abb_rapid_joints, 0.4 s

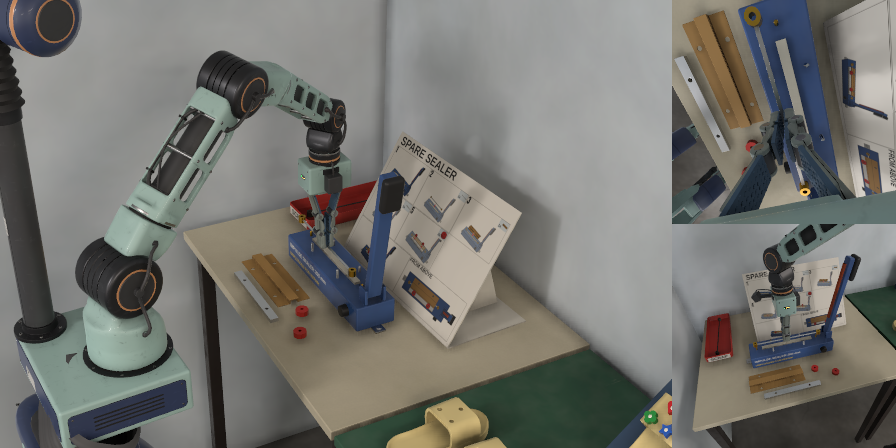R joints -12 39 18 87 -13 56 127, 537 223 917, 0 0 -100, 100 -7 0, 4. Torso joints 332. Camera -348 -1347 1979, 44 75 -50, 87 -50 0
MoveAbsJ [-11.9,39.0,17.5,87.2,-13.4,56.0,127.0], vmax, fine, tool0;
g_MoveTo 3.5;
Set_torso [331.7];

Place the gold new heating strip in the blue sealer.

MoveAbsJ [-11.5,42.2,16.7,83.7,-13.8,55.6,125.5], vmax, fine, tool0;
g_MoveTo 0.0;
